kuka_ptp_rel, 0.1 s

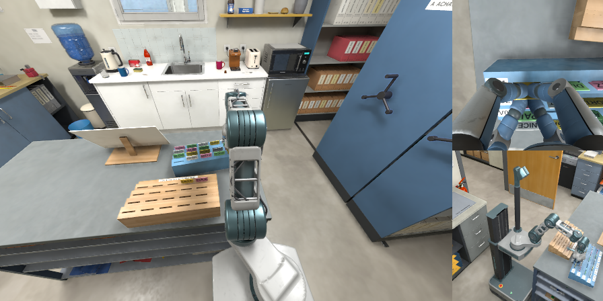R joints -32 34 22 88 -1 70 -54, 614 72 144, 0 0 -100, 62 79 0, 3, tips 0 -11 157, 11 0 157, 0 11 157, -12 0 156. Torso joints 588. Base. Camera 22 156 703, 71 -6 -70, -9 -100 0

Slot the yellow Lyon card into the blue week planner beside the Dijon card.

PTP_REL {A1 -2.48, A2 3.07, A3 1.17, A4 -0.35, A5 0.10, A6 -0.84, A7 -0.69}
GRIP(0.0)
SET_torso({t1 1.4})
